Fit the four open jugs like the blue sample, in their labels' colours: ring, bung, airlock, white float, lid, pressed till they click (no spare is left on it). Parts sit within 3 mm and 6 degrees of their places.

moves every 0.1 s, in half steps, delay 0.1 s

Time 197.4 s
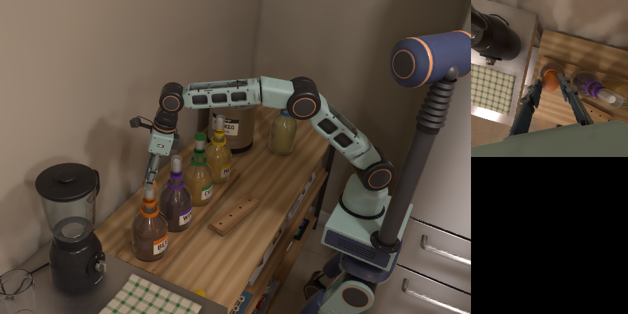C534 R458722542477597498491500600040e560648546

hold
R500522500
R500510500
R500504500
R502502501501500498520
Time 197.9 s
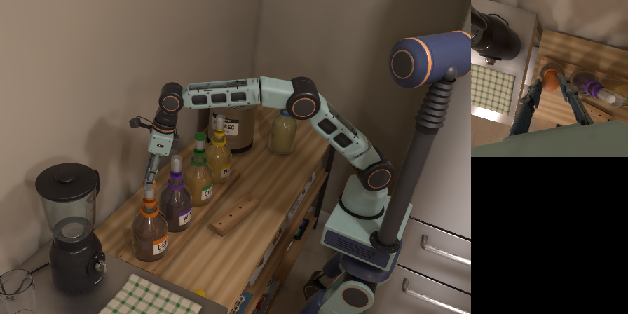C534 R458722542478598498492500600040e561648546

R502500501
hold
hold
hold
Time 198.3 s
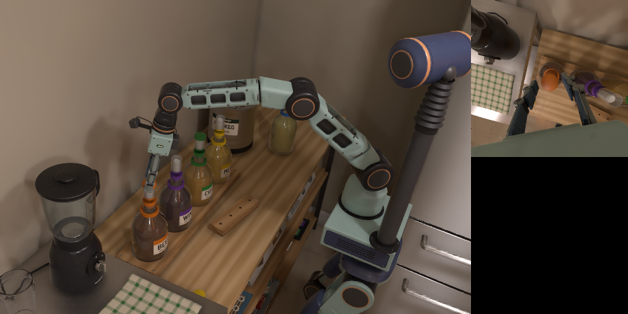C534 R458722542479598499491499600061e561648546

hold
R506486501
R518476501e517482494
R541484501499498497500
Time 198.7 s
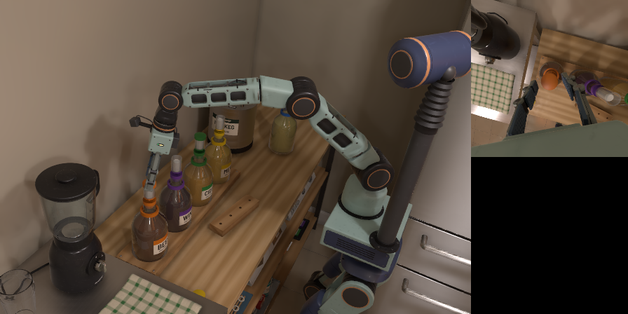C534 R459720542479598499492499600061e561648546

R560508496500494496500
R569536485503490495500
R573560471504490493500
R563574460503490490500
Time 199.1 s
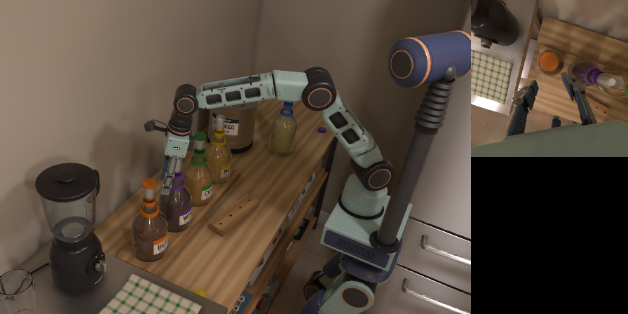C534 R472724540482598499486499599061e570640545

R551580453503488490500
R542584448502488492500
R535584444502488492500
R531584444502488492500
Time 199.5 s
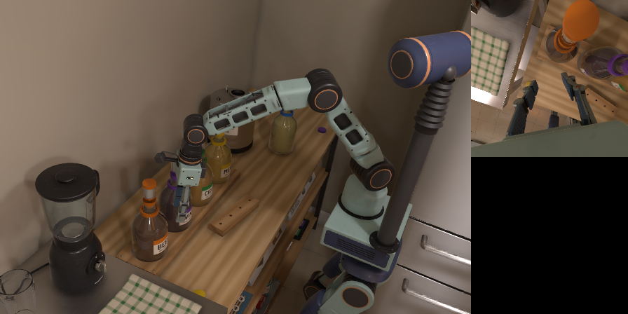C534 R483742530488599499478498598061e572639541

R529584443501488491500
R532584442501488491500
R533582445501488494500
R537584445501488494500
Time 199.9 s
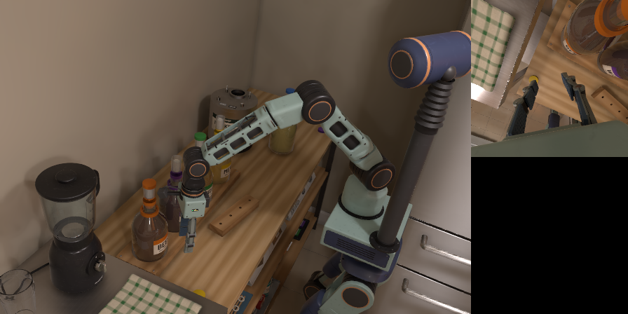C534 R489760517494600500469498595061e567644535

R542584448500490493500e482534464
R539578453500490493500
R534570458500492496500
R527552467499496497500
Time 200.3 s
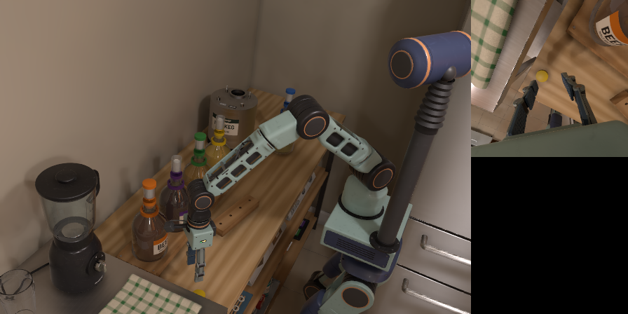C534 R497778506499600500461499592061e563652527

R519536476
R507518488
R501508494
hold
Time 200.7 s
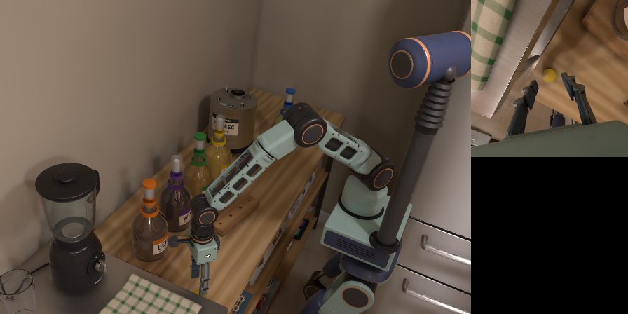C534 R501785502500600500460500592061e562656524

hold
hold
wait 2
R500524500
R501546498
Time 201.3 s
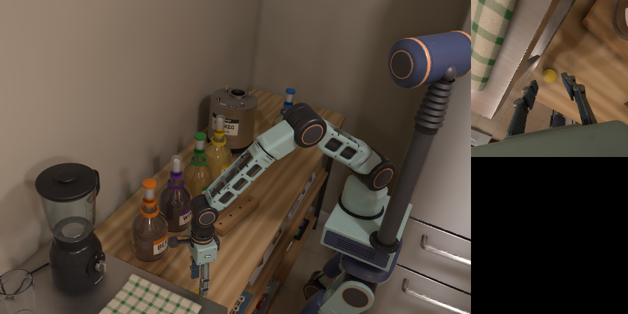C534 R500785502500600500460500592061e562656524

R501552498
R500544500
R501528503
R502514501500500500473
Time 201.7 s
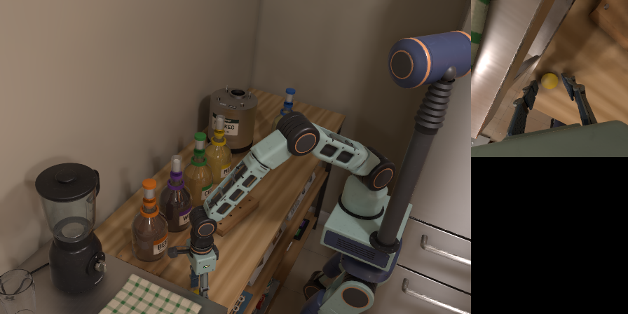C534 R501796502500600500460500592061e558662522

R500504500
hold
R498502499
hold
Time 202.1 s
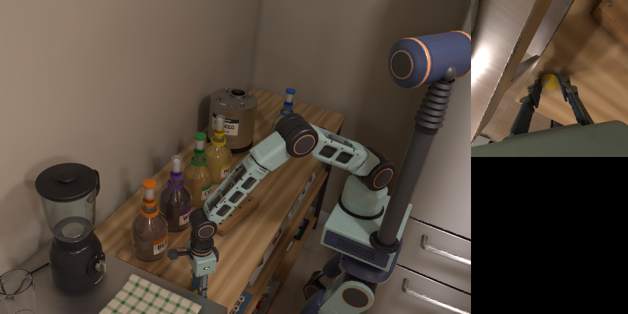C534 R501797502500600500460500592041e557663522

hold
R501480505
R501456517500502500500
R502438543500510500500
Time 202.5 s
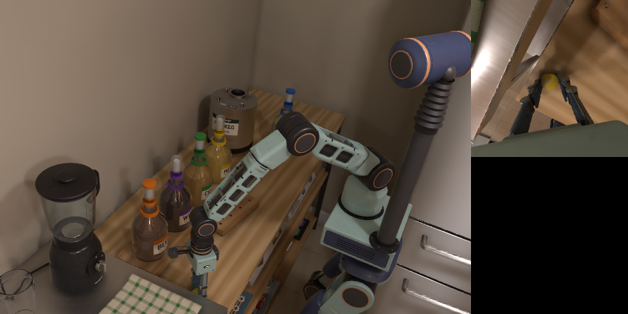C534 R501794502500600500460500592040e558662522

R504434565500516500500
R506436580501520498500
R506440592501522498500
R505446594501522498500
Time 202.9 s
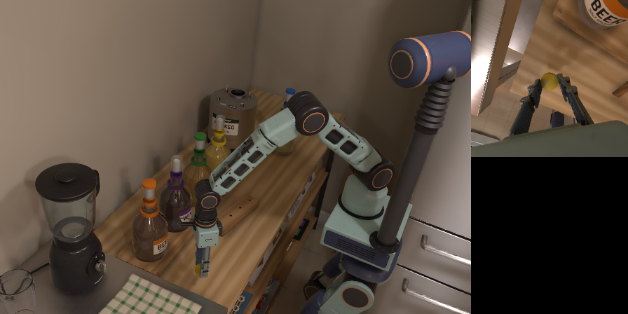C534 R502780517500600500472500596040e563651530

R505448594501520498500
R507450595501520498500
R506450596500522500500
R506450596500522500500e527470532
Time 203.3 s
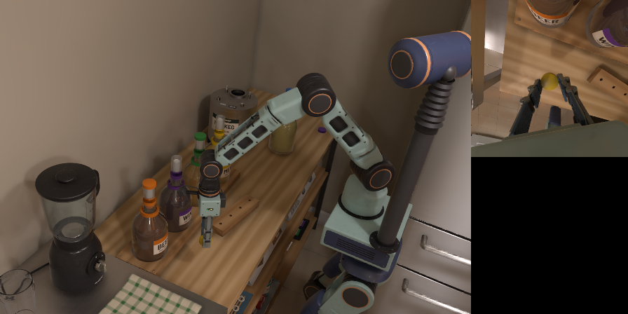C534 R503769538500600500488500599040e569642541

R507450595501522498500
R506450592501522498500
R504448595503520499500
R505448594502520501500
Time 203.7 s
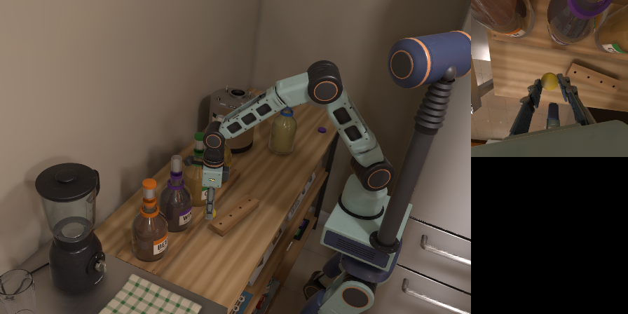C534 R505758558500600500505500600040e574636548

R505446594500522500500
R507446595501522498500
R506446596501522498500
R505448594500522500500
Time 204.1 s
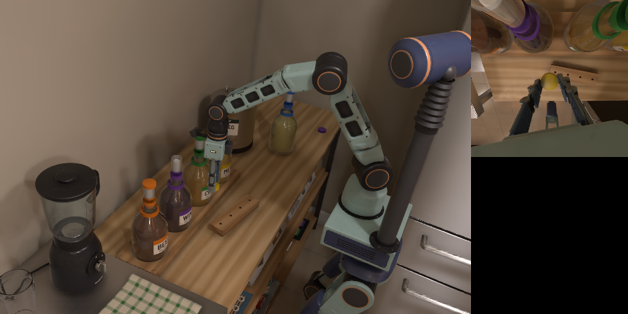C534 R507746579500600500521500598040e579632555

R505448594500520500500
R504448595502520501500
R504450595503522499500
R502452594501522498500
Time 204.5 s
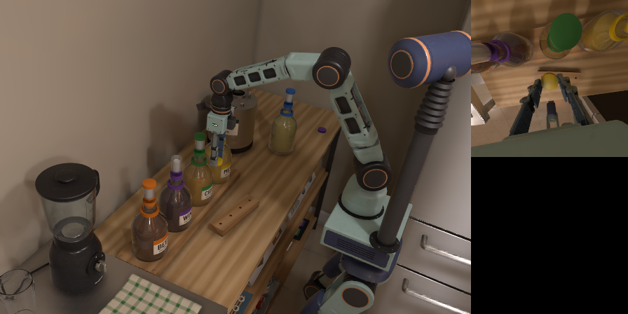C534 R508734600500600500536500593040e581631562

R501452596500522500500
R503454597500520500500
R504456600500520500500
R501460600500522500500
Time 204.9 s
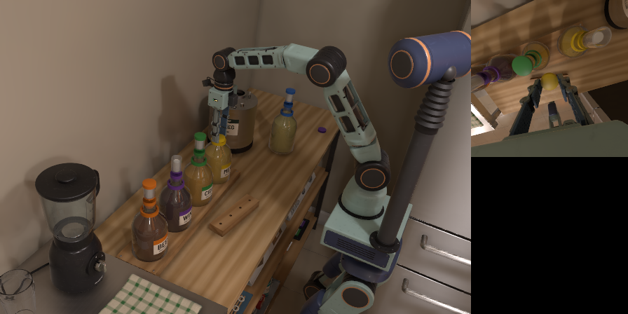C534 R509724621500600500550500586040e578633569

R500464602502522501500
R500468598502514501500
R498472590502508501500
R497480568
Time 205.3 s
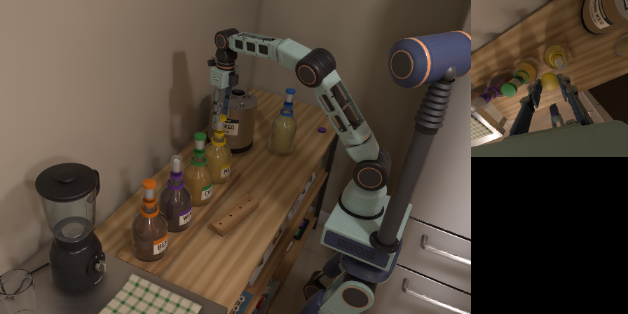C534 R509716642500600500561500579040e573640580

R499488546
R500494523500500500500
R498496511
hold
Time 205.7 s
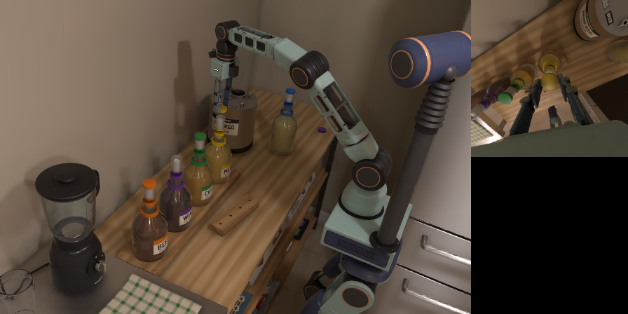C534 R509713651500600500562500578040e571645588

hold
hold
hold
hold
R501524498e493500491
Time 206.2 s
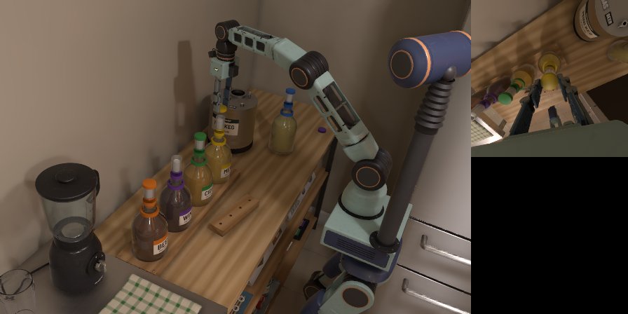C534 R509713651500600500562500578040e571646589

R501544498
R500544500
R500530500
R501524498
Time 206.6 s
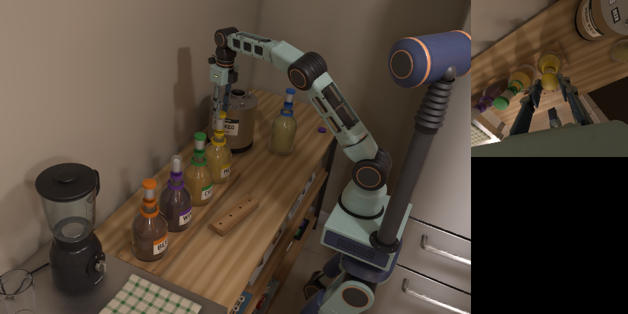C534 R509720651500600500562500578040e569646587

R498524499
R500526500
R500536500
hold
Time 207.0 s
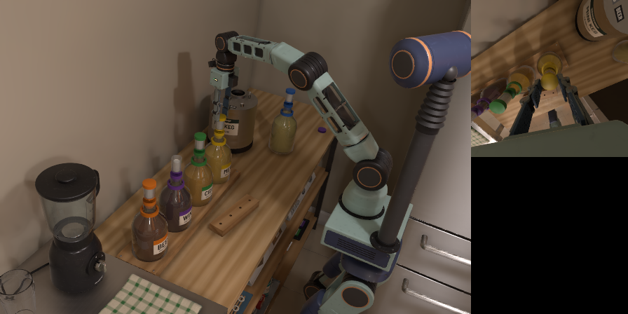C534 R509723651499600501562500578040e569646587

R498532499
hold
R500528500499500497504
R500528500
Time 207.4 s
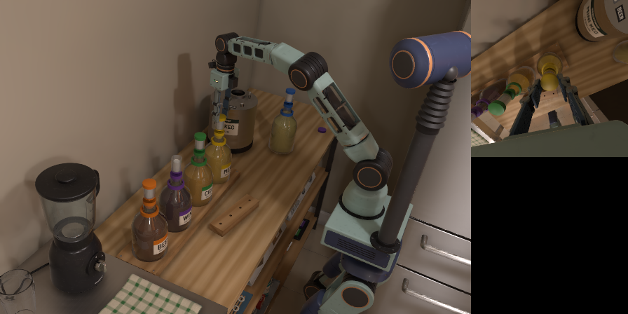C534 R509724651499600501562500578040e569646587

hold
R500526500497500498500
R500516500
R500506500
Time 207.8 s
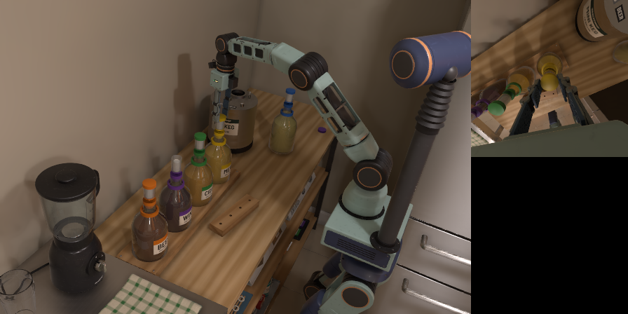C534 R509724651499600501562500578040e569646587

R500502500
R500500500498500499520
hold
hold
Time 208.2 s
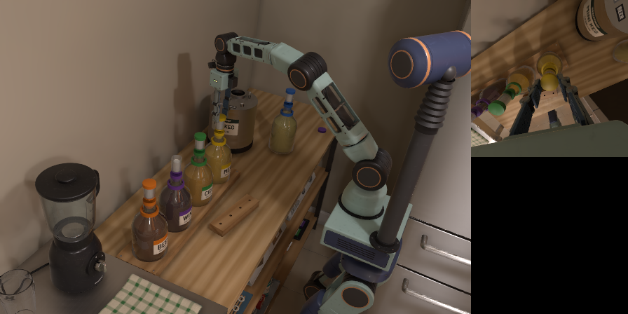C534 R509724651500600500562500578043e569646587

hold
hold
hold
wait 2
R505478503
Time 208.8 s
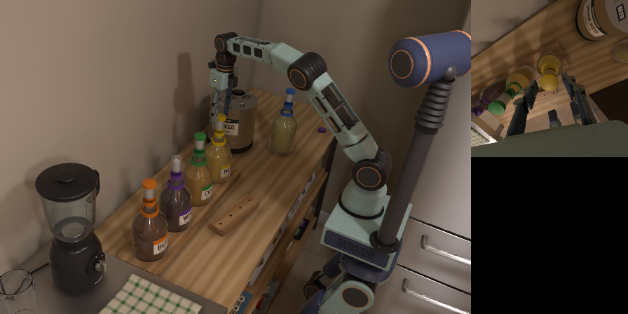C534 R509724651500600500562500578060e569646587

R514460508
R535458523504506500500
R558472539510512499500
R579488551512514500500
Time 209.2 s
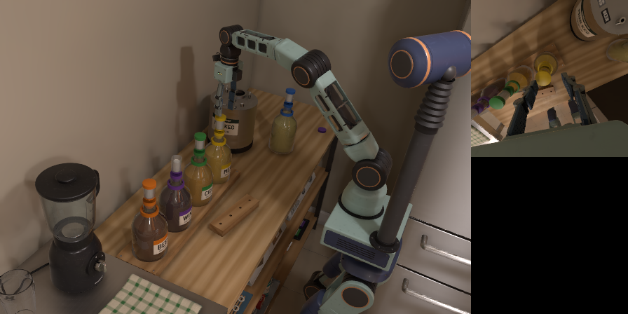C534 R514717654500600502564498576060e572644587

R589500555512516500500
R594512558513516501500
R590518556513516501500
R592522557513518501500
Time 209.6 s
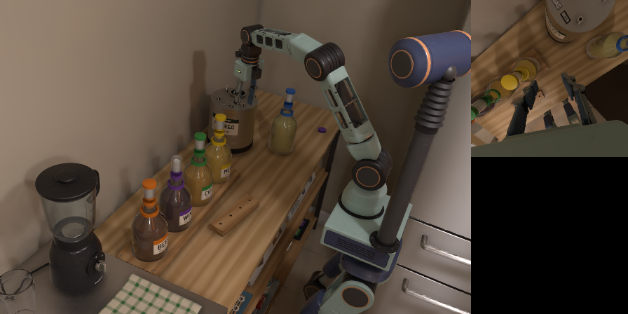C534 R533717666500599512573492568060e580637585

R590524556513518501500
R590528556513516501500e517490499
R589530555513516501500
R587532554513516501500
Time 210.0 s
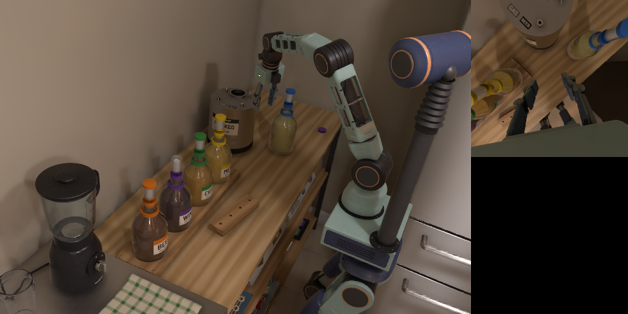C534 R553723678501598521581487557060e586633585

R587534554514516504500
R588536556514516504500
R585536557514516504500
R583540560514516504500
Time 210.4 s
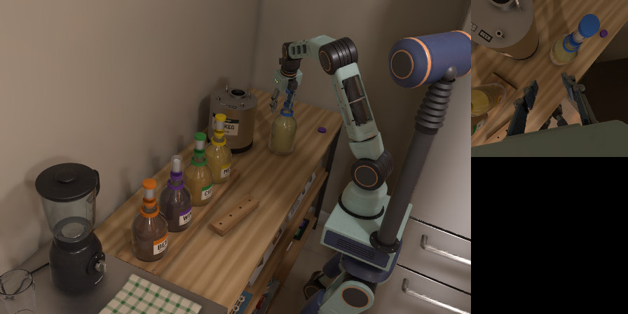C534 R573731690501595531588484545060e590632588

R580540561513516505500
R580542561513516505500
R576544564515516506500
R573546566515516506500
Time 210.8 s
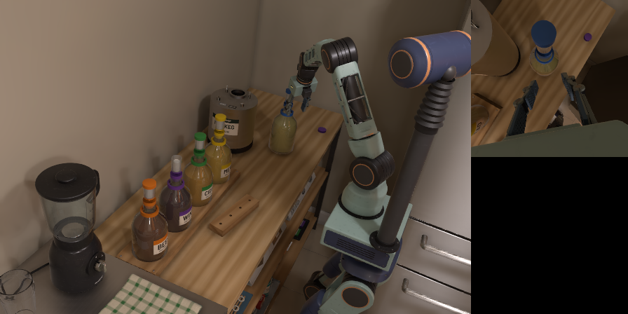C534 R590740703502592539593484533060e593635596

R571546568515516506500
R568548570515514506500
R562548572514514508500
R558550574514514508500
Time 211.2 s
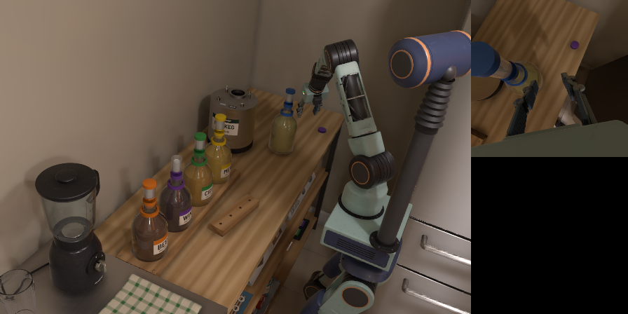C534 R606750718502587548597486520060e597641609

R556552577514514508500
R554552578516514509500
R552552582516514509500
R550550581514514511500
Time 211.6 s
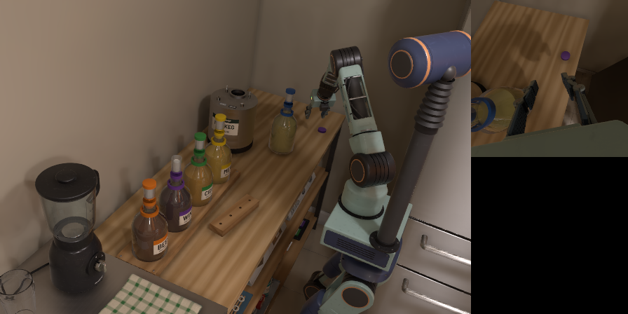C534 R619761735503582557599490508060e606651623

R547552581514514511500
R546554583514512511500
R543554584514512511500
R541552580512508507500
